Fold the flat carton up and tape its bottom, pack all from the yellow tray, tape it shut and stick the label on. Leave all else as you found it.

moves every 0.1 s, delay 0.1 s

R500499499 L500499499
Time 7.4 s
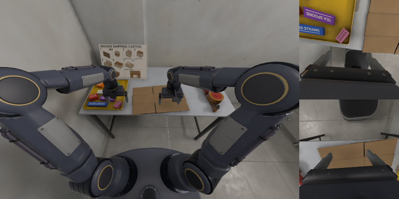C552 R532635345500600500400500494110e562536284 L448636348500600500600500506110e428540282

R500498499 L500498499
R500494499e500495501 L500494499e500495501
R500489499e499489501 L500488499e500489501
R500483499e499483501 L500483499e500483501
R500479499e500480500 L500479499e500480501
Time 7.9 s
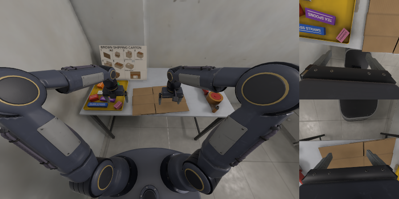C552 R532634345500600500400500494110e562537284 L448636348500600500600500506110e428541282

R500474499e501478499 L500474499e500478499
R501473499e501478499 L500473499e500478499
R500475499e500478500 L501475499e500478500
R500478499e499479501 L501478499e500479501
R500479499e499480501 L500479500e501480501
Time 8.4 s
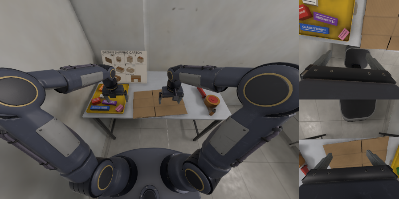C552 R532633345500600500400500494110e563536284 L448635348500600500600500506110e428540281

R500478499e500480500 L500478499e500480501
R500479499e500480501 L500480499e500480501
R501479499e500480501 L500479499e500480501
R501480499e499480501 L500480499e500480501
R500479499e499480501 L500478499e500479500
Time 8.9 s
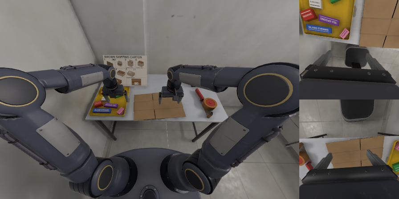C552 R532633345500600500400500494110e563537283 L448634348500600500600500506110e428541281

R500480499e499479502 L500479499e500479501
R500480499e499479502 L500480499e500479502
R500478499e500479501 L500478499e500479501
R500478499e500479501 L500478499e501479501
R501478499e500479501 L500478499e501479501
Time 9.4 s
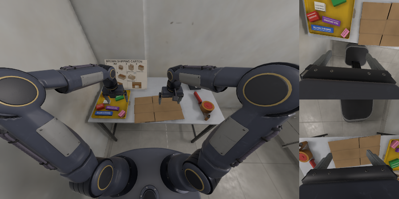C552 R532633345500600500400500494110e563537284 L448635348500600500600500506110e428541281

R500478499e499479501 L501478499e500479501
R500479499e499479501 L501479499e500480501
R500479499e499479501 L500480499e500480501
R500482499e499480502 L500483499e500480502
R500486499e499482504 L500486499e500482503
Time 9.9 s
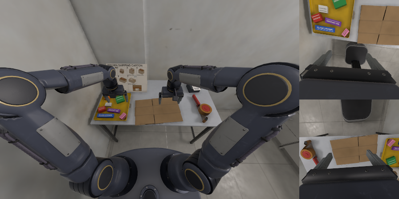C552 R532633345500600500400500494110e563536284 L448635348500600500600500506110e428540282

R500493499e499489503 L500492499e500490502
hold
hold
hold
hold
hold
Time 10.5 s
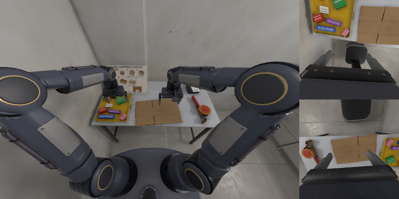C552 R532635345500600500400500494110e562536284 L448637348500600500600500506110e428540282

R502518500500487502493 L490511491503514500493
R503537502500474503483 L481524483505527499481
R505546501500468504500 L477534476505532499500
R507548499501466504474 L478541472505533500470
R509548496502466504500 L482546470503533499500
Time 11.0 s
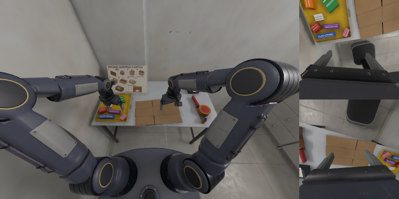C552 R534650346496600499409496459092e563539292 L441648341502600506595500469100e424540279

R511545495503466503491 L486548470502533499476
R513541494504466502500 L490550471501533500500
R514539493504466501490 L494551472500533501491
R515537494503467499500 L496553476498532502500
R515536496503467497494 L497553481498530504500
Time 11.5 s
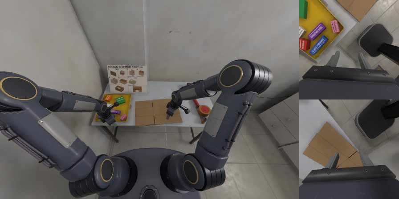C552 R540673343492600500450496413065e567549305 L435675326506600505560500420060e416547286

R515538499503466496500 L496556483498530505500
R515539501502466496500 L496552486498528505500
R514538502501467496500 L497531491499517504500
R512535502500469497500 L499510496500506502500
R507521501500480498500
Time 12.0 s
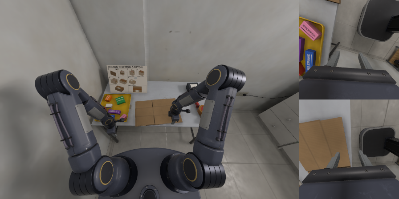C553 R547694344499600500510500400059e568562318 L433698319500600500521500402060e424562309

R503506500
hold
R500499499
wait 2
L500499498
hold
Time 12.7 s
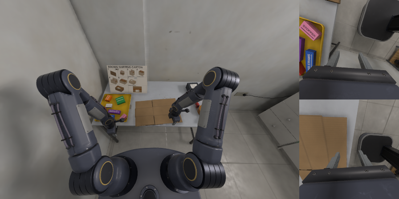C552 R548698344500600500521500402059e568566322 L433698320500600500521500402060e425562310

hold
hold
R500499499 B503499499
B512495496
B525490491
